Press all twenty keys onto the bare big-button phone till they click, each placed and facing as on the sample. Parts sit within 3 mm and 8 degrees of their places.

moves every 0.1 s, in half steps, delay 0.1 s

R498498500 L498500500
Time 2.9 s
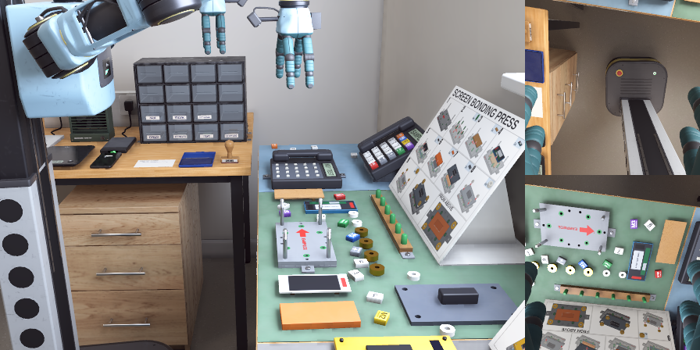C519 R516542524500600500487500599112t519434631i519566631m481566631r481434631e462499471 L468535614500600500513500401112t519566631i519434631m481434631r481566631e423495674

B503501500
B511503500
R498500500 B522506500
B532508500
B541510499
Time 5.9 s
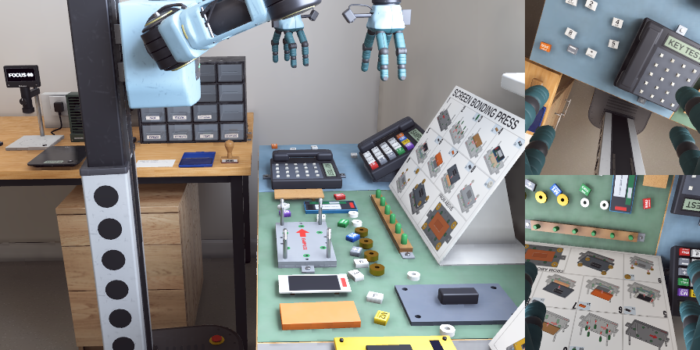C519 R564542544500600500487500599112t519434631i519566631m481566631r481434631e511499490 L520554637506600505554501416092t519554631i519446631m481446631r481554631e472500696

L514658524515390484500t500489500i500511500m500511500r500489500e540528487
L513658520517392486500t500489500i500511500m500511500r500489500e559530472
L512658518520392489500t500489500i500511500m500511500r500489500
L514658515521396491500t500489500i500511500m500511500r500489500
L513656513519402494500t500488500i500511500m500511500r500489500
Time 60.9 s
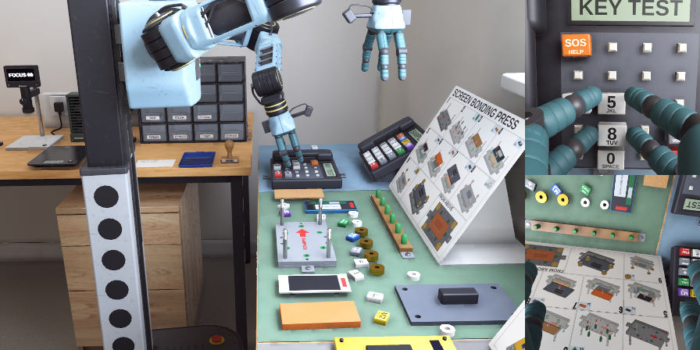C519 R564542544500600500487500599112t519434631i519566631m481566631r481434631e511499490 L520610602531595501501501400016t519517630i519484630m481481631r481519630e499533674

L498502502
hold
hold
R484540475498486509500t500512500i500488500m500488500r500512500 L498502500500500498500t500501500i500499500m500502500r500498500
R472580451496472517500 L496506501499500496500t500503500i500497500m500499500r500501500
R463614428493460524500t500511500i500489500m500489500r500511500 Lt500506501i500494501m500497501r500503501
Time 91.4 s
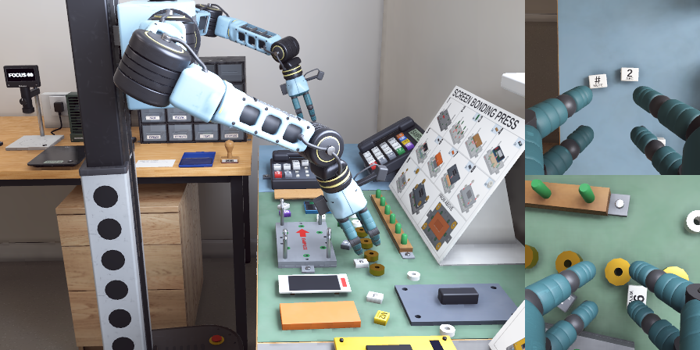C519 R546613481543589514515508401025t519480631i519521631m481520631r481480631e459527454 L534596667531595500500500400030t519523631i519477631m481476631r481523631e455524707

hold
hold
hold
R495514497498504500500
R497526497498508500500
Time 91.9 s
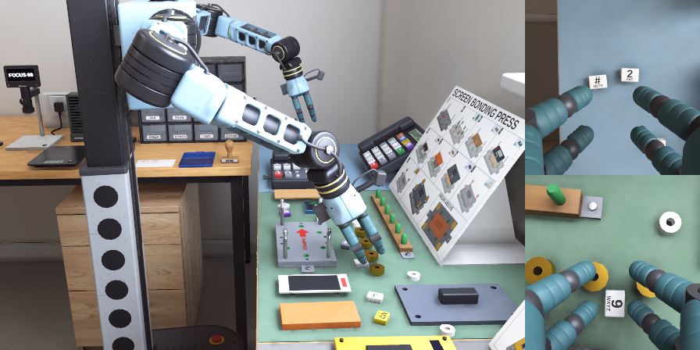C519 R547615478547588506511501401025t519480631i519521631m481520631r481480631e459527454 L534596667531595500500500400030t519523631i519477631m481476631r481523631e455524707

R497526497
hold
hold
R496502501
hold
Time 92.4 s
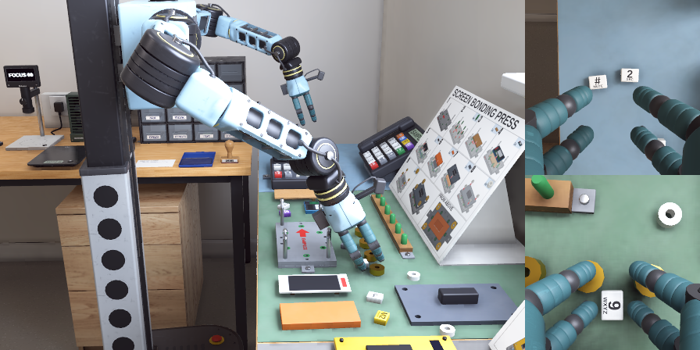C519 R547618478547588503507500400025t519480631i519521631m481520631r481480631e461527454 L534596668531595500500500400030t519523631i519477631m481476631r481523631e455524707

hold
R498500500t500505500i500495500m500495500r500505500
hold
Ri500495500
Rt500503499i500496499m500495499r500504499
R498500500t500501500i500499500m500497500r500502500
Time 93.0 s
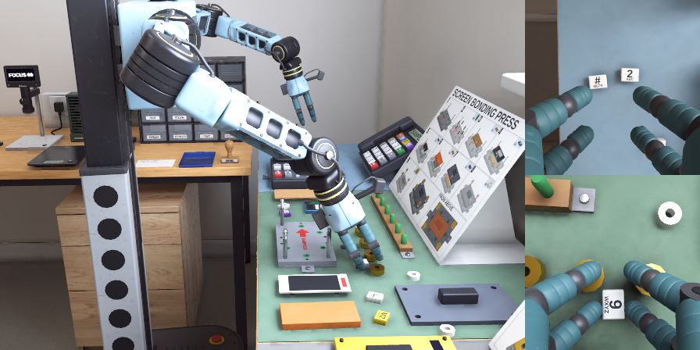C519 R547618478547588503507499400014t519485631i519515631m481517631r481484631e461527454 L534596667531595500500500400030t519523631i519477631m481476631r481523631e455524707

Rm500497499
Rm500497499
Rm500496499
R498494500
R498482500m500496499
R501460520500494500500m500496499r500502499
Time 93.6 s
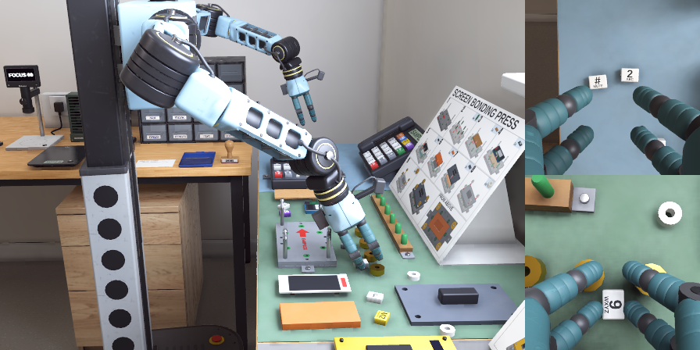C519 R547618478547588503508500400014t519485631i519515631m481517631r481484631e461527454 L534596667531595500500500400030t519523631i519477631m481476631r481523631e455524707

R502434555500484500500m500496499
R503428596500468498500r500503499
R505444630500456500500m500496499
R504468651500448500500r500504499
R502486662500446500500
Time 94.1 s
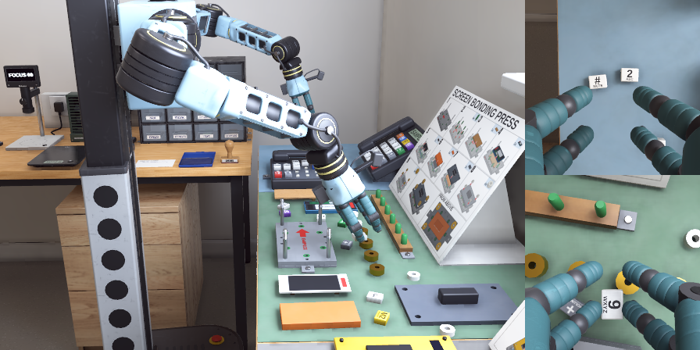C519 R548607490546588509521499402014t519485631i519515631m481516631r481483631e460526454 L534596667531595500500500400030t519523631i519477631m481476631r481523631e455524707

R497494665502444500500m500496499e588502517
R488498665502442500500r500505499e596500525
R480498663502442500500e597498531
R473498662500442500500r500505498
R465498660500442500500r500505498
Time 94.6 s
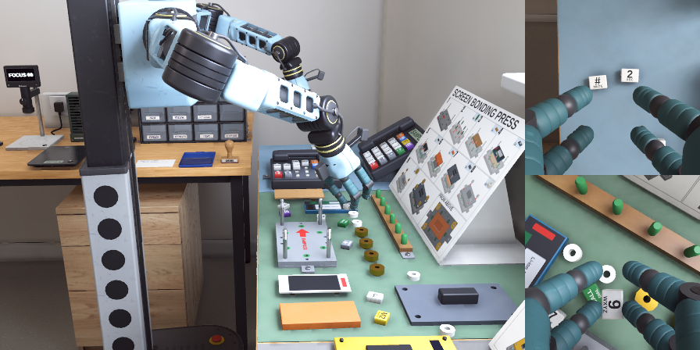C519 R547606524539588526557499418014t519485631i519515631m481516631r481484632e478527458 L534596667531595500500500400030t519523631i519477631m481476631r481523631e455523707

R456500658500442500500
R447500656502442500500r500505498e597504564
R439500653502442500500m500495498e594504571
R432498651502442500500e592504582
R425498646502442500500r500506498e589504593
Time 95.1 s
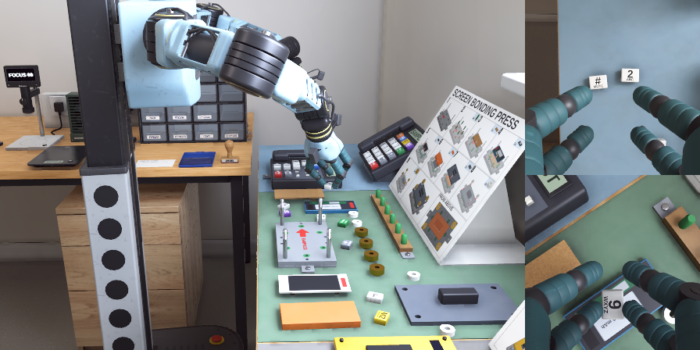C519 R537606559524589540587499450014t519485631i519515631m481516631r481484631e502528473 L534596668531595500500500400030t519523631i519477631m481476631r481523631e455523707

R420498643502442502500e581506596
R415498640502444502500e575508606
R415502632502446502500
R422508618502452500500m500494498
R440514588502464500500
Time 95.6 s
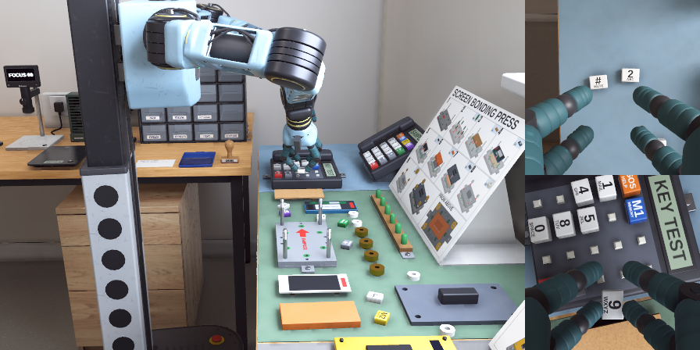C519 R523606586508589546599499484014t519485631i519515631m481516631r481484631e515529489 L534596668531595500500500400030t519523631i519477631m481476631r481523631e455524707

R463518552
R484516520r500507498
R495510503
hold
R500502498500500500500
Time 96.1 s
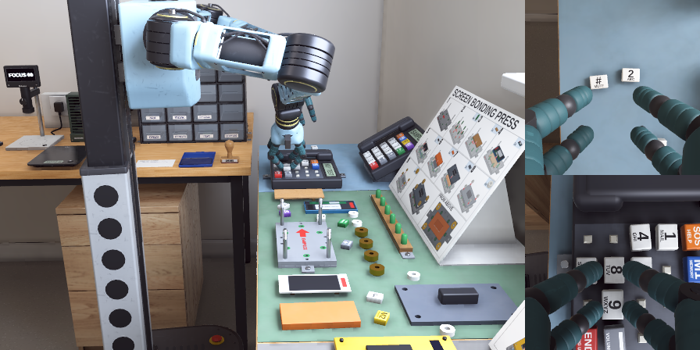C519 R515609597501588547600499500014t519485631i519515631m481516631r481484631e519533500 L534596668531595500500500400030t519523631i519477631m481476631r481523631e455524707

R500500498
hold
hold
R501500496503498503500m500493498r500507498
R503500493504498507500
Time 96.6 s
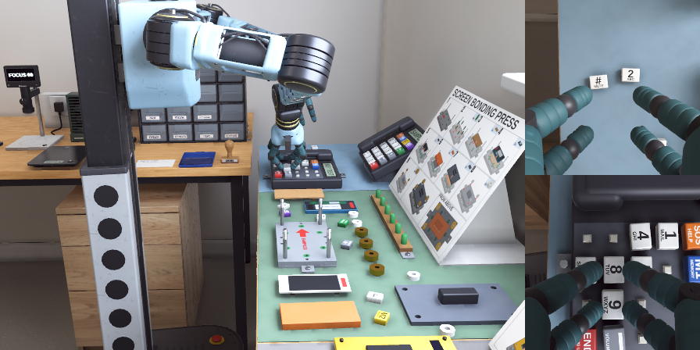C519 R515609597500588547600499500014t519485631i519515631m481516631r481484631e519533500 L534596668531595500500500400030t519523631i519477631m481476631r481523631e455524707

R503504493
R501506496503500505500
hold
Rr500508498
hold
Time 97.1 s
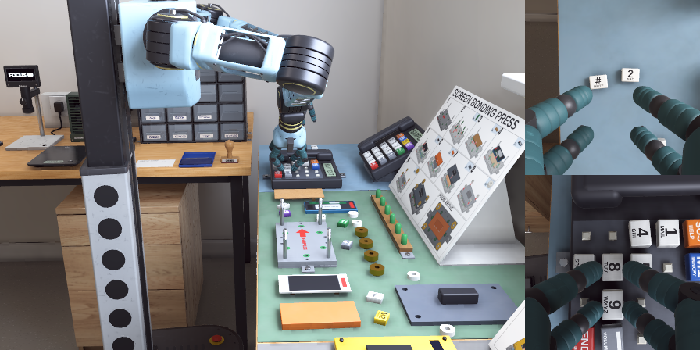C519 R516610597497587549600503501014t519485631i519515631m481515631r481484631e519533499 L534596668531595500500500400030t519523631i519477631m481476631r481523631e455524707

hold
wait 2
R499500496r500508497
R499500494
hold
Rm500492498
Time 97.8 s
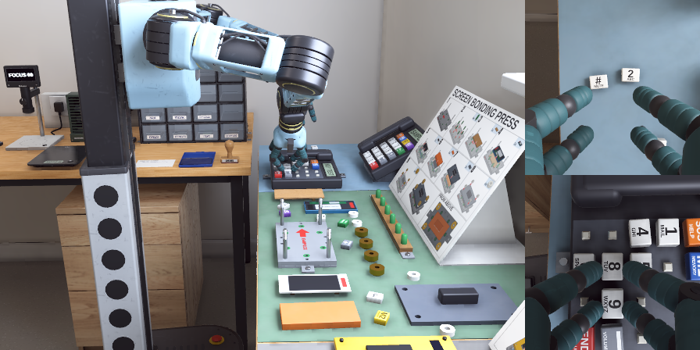C519 R516610596497587549600503501014t519485631i519515631m481516631r481485632e518533499 L534596668531595500500500400030t519523631i519477631m481476631r481523631e455524707

hold
hold
Rm500492497
Rt500491500i500508500m500502498r500499497
R500500498502500500500m500503498r500498497
Rm500505498r500497497
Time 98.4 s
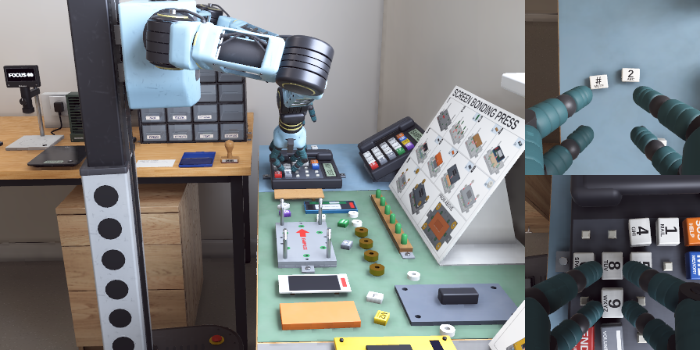C519 R516610596497587549600503501021t519481631i519518631m481516631r481483631e518533498 L534596668531595500500500400030t519523631i519477631m481476631r481523631e455524707

Rm500505499r500496499
R498500498500500498500m500505501r500495501
Rm500504501r500495502
R496492499
R498480498m500503501
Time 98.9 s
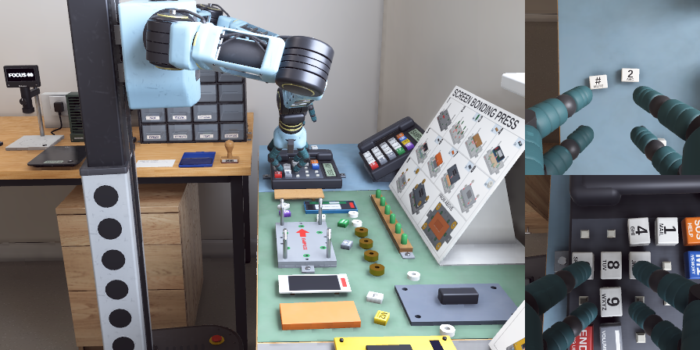C519 R516610596498587549600503500031t519476631i519523631m481522630r481478630e518533498 L534596668531595500500500400030t519523631i519477631m481476631r481523631e455524707

R496472474496498501500e495474479
R492472428492494500500m500501501e480464447
R488482386487492499500e462458414
R485490360485490497500
R484498350485490497500
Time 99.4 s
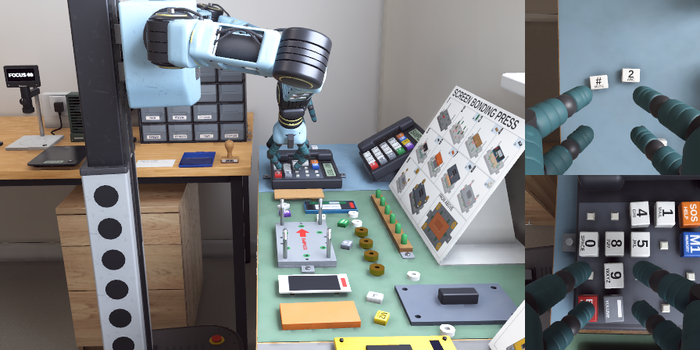C519 R515606588497589546600502503031t519476631i519523631m481524631r481477631e516529491 L534596668531595500500500400030t519523631i519477631m481476631r481523631e455523707

R484502348483488498500
R484508350483488498500
R485516352483488496500
R484532366485490497500
R488554392487492497500
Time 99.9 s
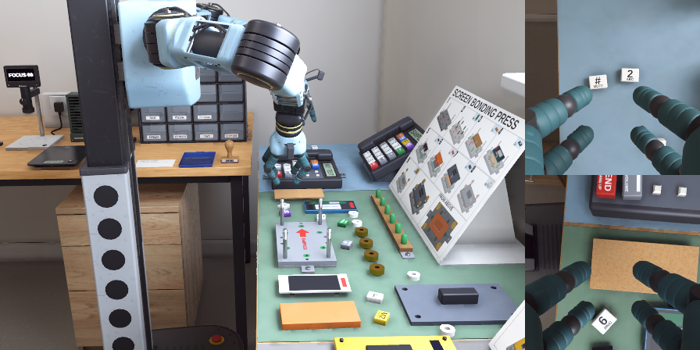C519 R512608555496593536599500511031t519476631i519523631m481524631r481477631e494525466 L534596668531595500500500400030t519523631i519477631m481476631r481523631e455523707

R489564427e453530474
R495562460
R498544482
hold
hold
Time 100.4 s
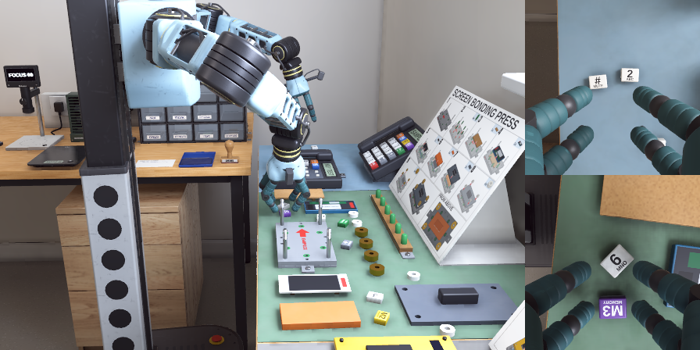C519 R511619543496595531599500513031t519476631i519523631m481524631r481477631e488530463 L534596668531595500500500400030t519523631i519477631m481476631r481523631e455523707

hold
hold
hold
Rt500506500i500495500m500494500r500504501
R496500499500498500500
Rr500504500
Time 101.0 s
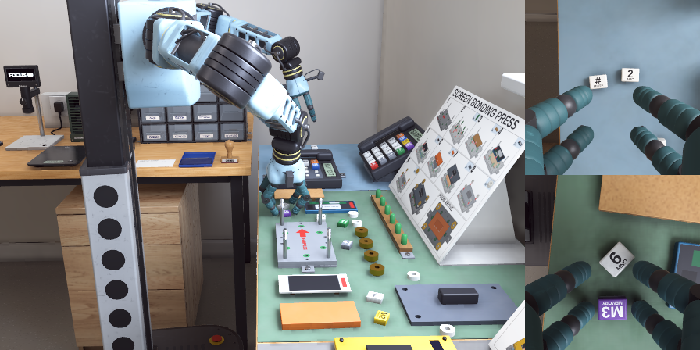C519 R511619542496595531599499513030t519477631i519523631m481524631r481477631e488530463 L534596668531595500500500400030t519523631i519477631m481476631r481523631e455523707

Rt500503499i500496499m500495499r500505499
Rt500501500i500499500m500499500r500503500
R500500500m500499500r500503500
hold
Rm500498499r500503499
R500494500r500504499
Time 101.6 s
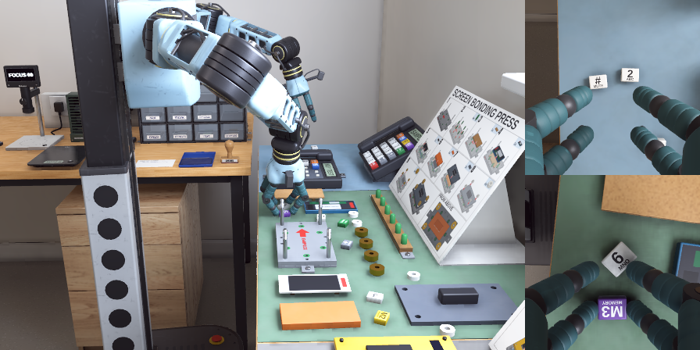C519 R511619542496595531599500514020t519482631i519518631m481519632r481480632e488530463 L534596668531595500500500400030t519523631i519477631m481476631r481523631e455523707

R498484500500500500500
R504460516500488500500m500497499r500504499
R515434540500464500500
R529428571500436500500r500504499
R541444599500410500500
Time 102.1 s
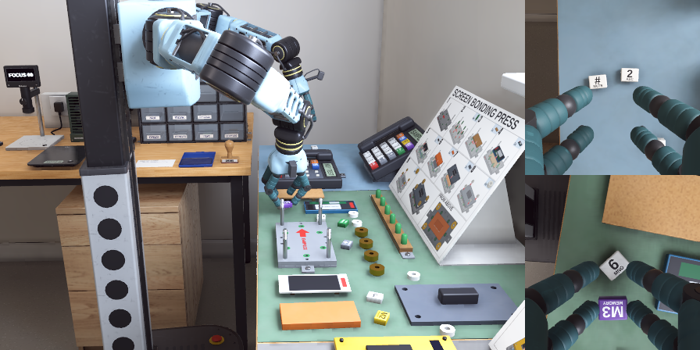C519 R513611547491595529596500529020t519482631i519518631m481519631r481481631e493528466 L534596667531595500500500400030t519523631i519477631m481476631r481523631e455523707

R551468618500394500500m500496499e636488629
R556486627502386500500r500504499e629500651
R556494629502384500500r500505499e612504667
R556496627502382500500m500495499
R551500618502388500500
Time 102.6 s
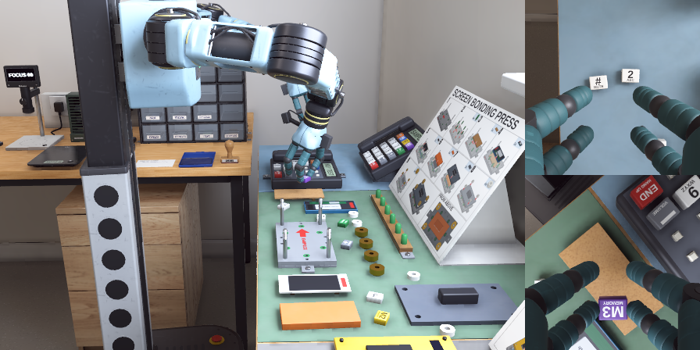C519 R524607571472595514548501588020t519482631i519518631m481519631r481481631e518527495 L534596668531595500500500400030t519523631i519477631m481476631r481523631e455524707

R549506606504400499500
R534514578504426499500
R520520545502456498500
R508518517m500494499
hold
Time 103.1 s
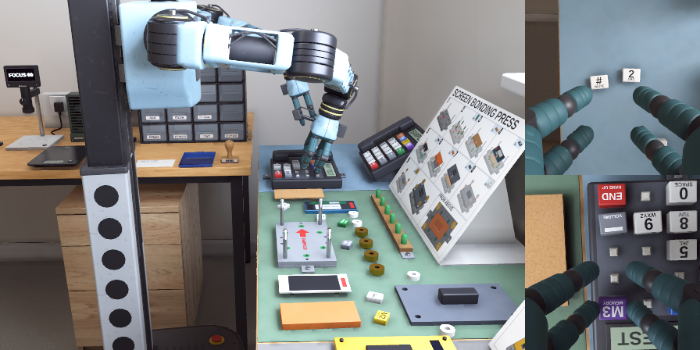C519 R531609586468595500500500600020t519482631i519518631m481519631r481481631e523532518 L534596668531595500500500400030t519523631i519477631m481476631r481523631e455524707

hold
R499502496r500506498
Rm500494498
hold
R500500498502500500500
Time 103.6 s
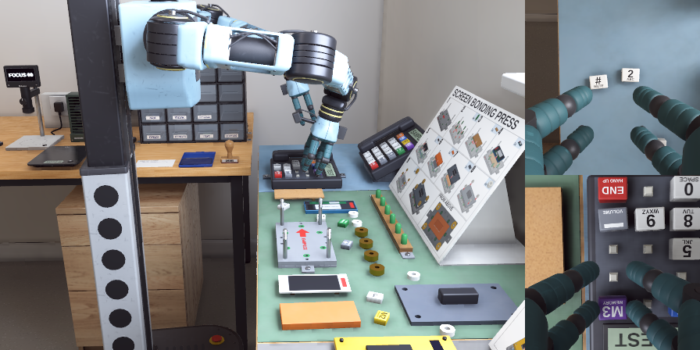C519 R531610586469595500500500600020t519482631i519518631m481519632r481481631e523532518 L534596668531595500500500400030t519523631i519477631m481476631r481523631e455524707

R500504498504500499500
R498508498507500496500m500493498
hold
hold
Rm500493497
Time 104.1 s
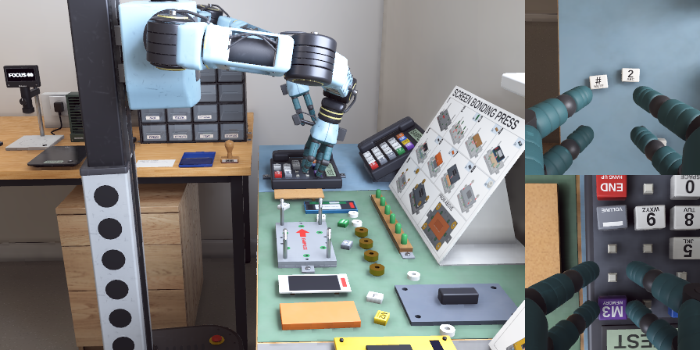C519 R531611586470595503500497600020t519482631i519518631m481519632r481481631e523533517 L534596668531595500500500400030t519523631i519477631m481476631r481523631e455524707

hold
Rr500507498
hold
hold
R500500498t500494500i500505500m500499498r500501498
Rm500500499r500500498
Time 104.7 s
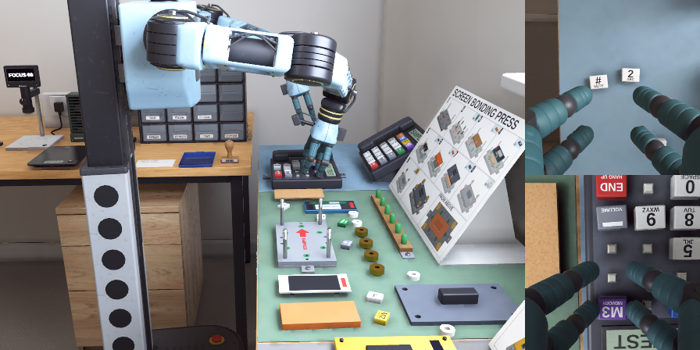C519 R531611586470595503500497600020t519482631i519518631m481518631r481481631e523533517 L534596668531595500500500400030t519523631i519477631m481476631r481523631e455524707

Rm500501499r500499498
Rm500501499r500499499
Rm500502500r500498500
R498498498m500502500r500498500
R498486498m500503501r500497501
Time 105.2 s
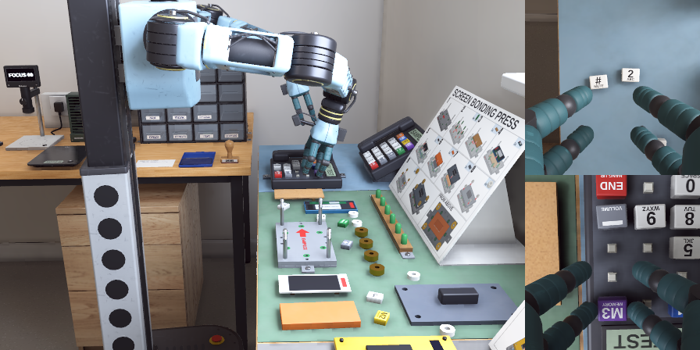C519 R531611586470595503500497600031t519477631i519523631m481521630r481479630e523533517 L534596668531595500500500400030t519523631i519477631m481476631r481523631e455524707

R500472490500502500500e500482490
R504458456501510504500m500502501e496474454
R511452415500518508500e490466422
R515462378498526511500
R519474358499530513500
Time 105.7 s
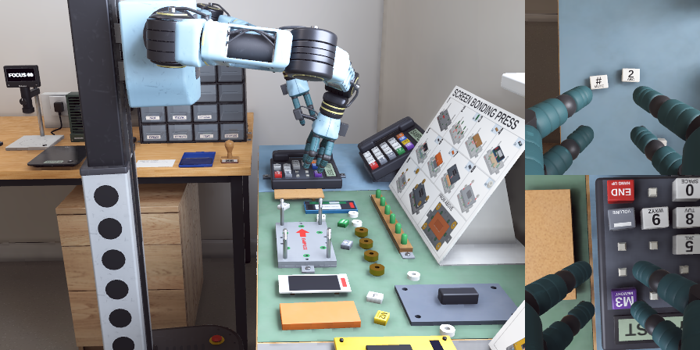C519 R532605579469595505506496600031t519477631i519523631m481523631r481477631e521528506 L534597668531595500500500400030t519523631i519477631m481476631r481523631e455524707

R519484350499534515500
R521492348499534515500
R521498348499534515500e444500400
R521506348501534514500e446498414
R519522350501532514500
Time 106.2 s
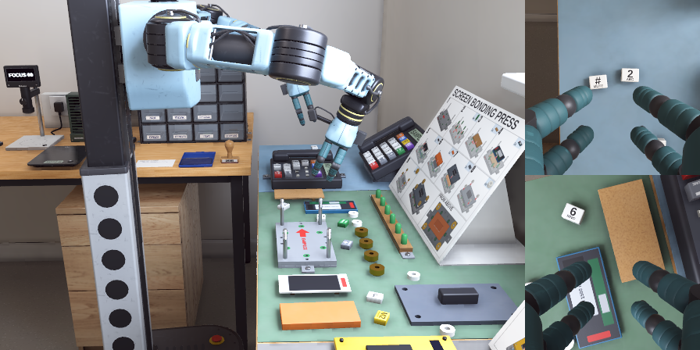C519 R537602550463592513529498596031t519476631i519523631m481523631r481477631e511527483 L534596668531595500500500400030t519523631i519477631m481476631r481523631e455524707

R519538358501530514500
R514560390500524510500
R510572426499516506500
R504558462
hold
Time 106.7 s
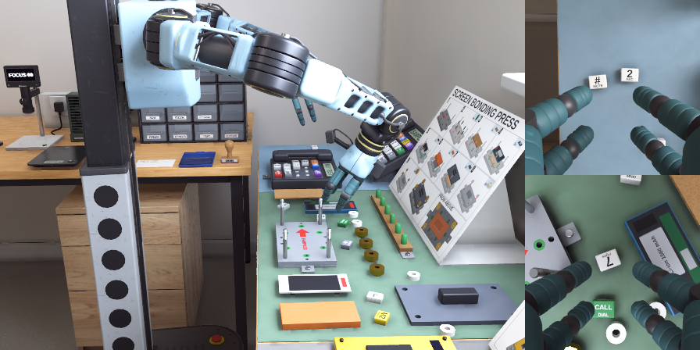C519 R540612526458588522546499589031t519476631i519523631m481523631r481477631e505532476 L534596667531595500500500400030t519523631i519477631m481476631r481523631e455524707

R497510497
hold
hold
hold
R500500500
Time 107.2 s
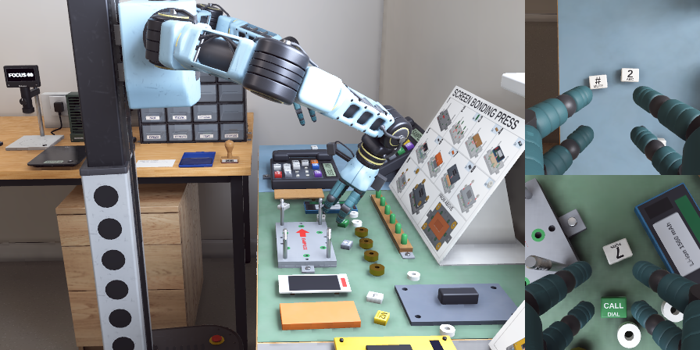C519 R540615525459588522546500589031t519476631i519523631m481523631r481477631e505532476 L534596668531595500500500400030t519523631i519477631m481476631r481523631e455524707

R500502500
R500514500
R500524500
R498524500
hold
hold
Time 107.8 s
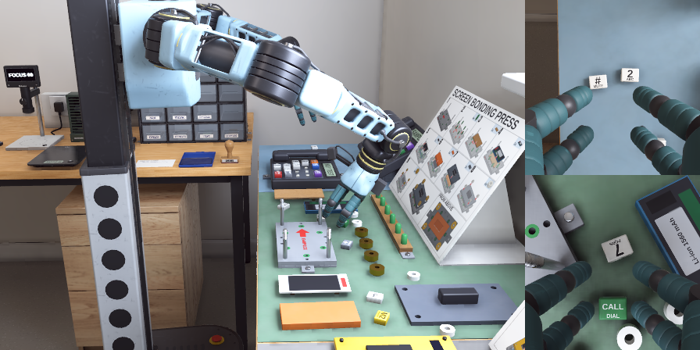C519 R540618525458588522546500589031t519476631i519523631m481523631r481477631e505534477 L534596668531595500500500400030t519523631i519477631m481476631r481523631e455524707

hold
Rt500505499i500495500m500496500r500504500
R498500500500502500500
Rt500505500
Rt500500501i500499500m500499500r500500501
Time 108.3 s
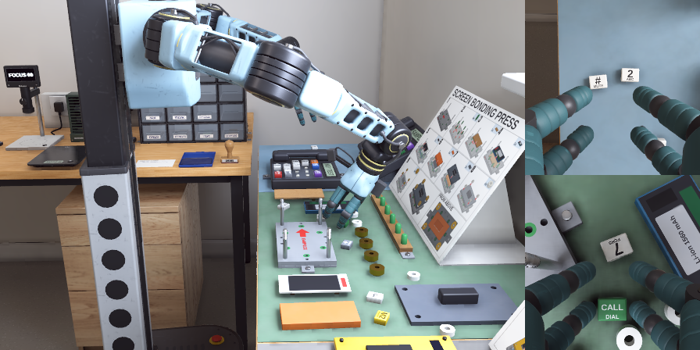C519 R540618526459588522547500589022t519481631i519519631m481521631r481479631e505534477 L534596668531595500500500400030t519523631i519477631m481476631r481523631e455524707

Rt500501499i500497499m500497499r500503499
Rt500502499i500496499m500496499
hold
hold
Rr500502500
R496500499
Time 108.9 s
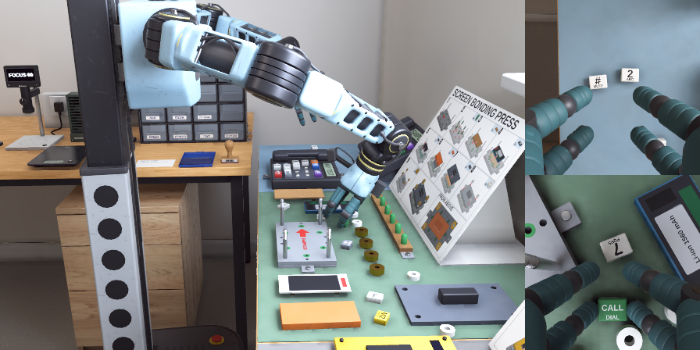C519 R540618526459588522547500588016t519483630i519515630m481519630r481480630e505534477 L534596668531595500500500400030t519523631i519477631m481476631r481523631e455524707

hold
R496500501
hold
hold
R498488500
R497474503500494500500e500486498
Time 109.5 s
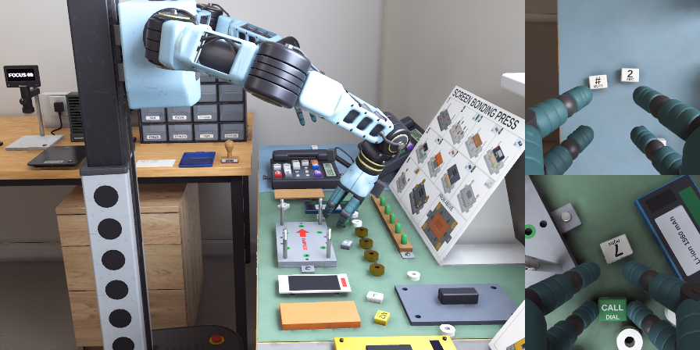C519 R540618526459588522547500588016t519483630i519515630m481519630r481481631e505534477 L534596668531595500500500400030t519523631i519477631m481476631r481523631e455524707

R493446516502468500500e512476509
R487428532500438500500e527468527
R484434549500408500500e547474555
R482454557500390500500e553482570
R481478562500380502500e556494586
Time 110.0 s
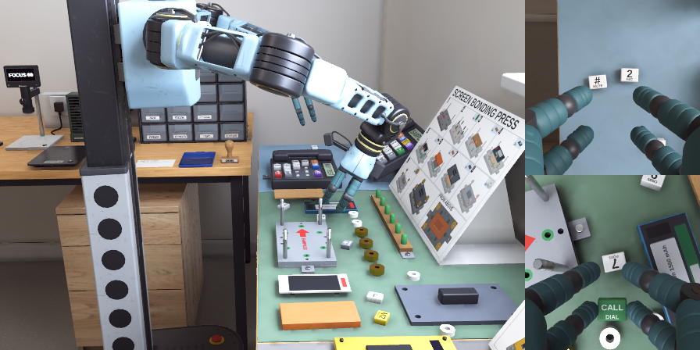C519 R538608530454589507514500599016t519483630i519515630m481519630r481480631e511529483 L534596667531595500500500400030t519523631i519477631m481476631r481523631e455524707

R482490564500378502500e554496592
R484496565498378500500e545498590
R486498565500378500500e538496588
R486498565500378498500e532492585
R486500567500378500500e527488584
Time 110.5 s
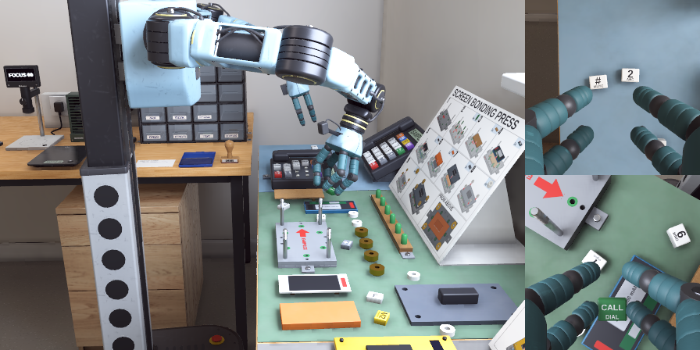C519 R536606541462588472441500581016t519483630i519515630m481519630r481480631e518528497 L534596668531595500500500400030t519523631i519477631m481476631r481523631e455523707

R489500568500378500500
R489500568500378500500
R491498570500378500500
R490498572502378500500e507482558
R490498574502378500500e507478556
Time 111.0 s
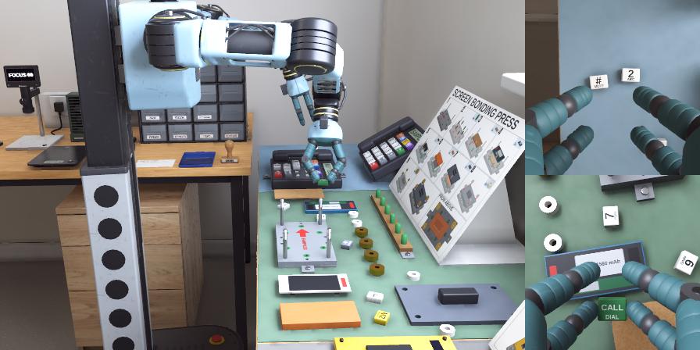C519 R535606557500588453400499498016t519483630i519515630m481519630r481480631e523525515 L534596668531595500500500400030t519523631i519477631m481476631r481523631e455524707

R490498574502378500500e503474549
R489500576500378500500
R489500576500378500500
R485500579502376500500
R485500577502380500500
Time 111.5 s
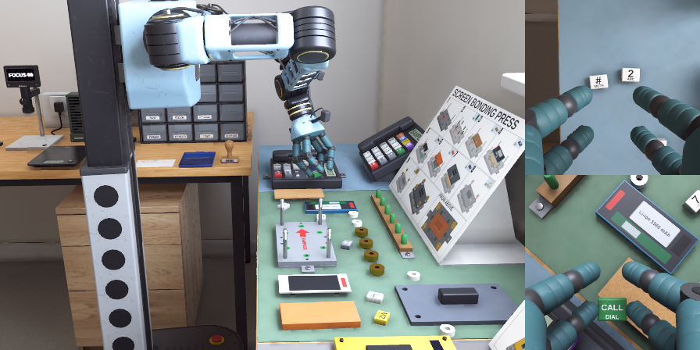C519 R534606573536588469437499423016t519483630i519515630m481519630r481480631e523520523 L534596668531595500500500400030t519523631i519477631m481476631r481523631e455524707

R483506571502390500500
R487510560502408500500
R490518539500440500500
R494520518502468502500
hold
